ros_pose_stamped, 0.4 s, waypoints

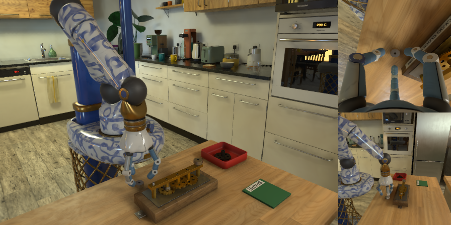R 391 -125 890, 0 0 -100, 100 -5 0, 50, tips 0 -33 147, 29 16 147, -29 16 146. Base. Camera 932 -462 1288, -72 62 -31, 65 76 -2
pose: {position: {x: 0.3909, y: -0.1246, z: 0.8901}, orientation: {x: 0.724, y: 0.690, z: -0.002, w: 0.001}}
gripper: {position: 0.0500}
thumb: {thumb_x: 0.0000, thumb_y: -0.0328, thumb_z: 0.1467}
index: {index_x: 0.0286, index_y: 0.0164, index_z: 0.1467}
middle: {middle_x: -0.0288, middle_y: 0.0164, middle_z: 0.1465}
base: {forward: 0.0000, left: 0.0000, turn_left: 0.000}

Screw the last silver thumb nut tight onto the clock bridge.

pose: {position: {x: 0.3910, y: -0.1229, z: 0.8726}, orientation: {x: 0.727, y: 0.687, z: -0.002, w: 0.001}}
gripper: {position: 0.0393}
thumb: {thumb_x: 0.0000, thumb_y: -0.0278, thumb_z: 0.1467}
index: {index_x: 0.0236, index_y: 0.0134, index_z: 0.1467}
middle: {middle_x: -0.0248, middle_y: 0.0144, middle_z: 0.1465}
base: {forward: 0.0000, left: 0.0001, turn_left: 0.000}
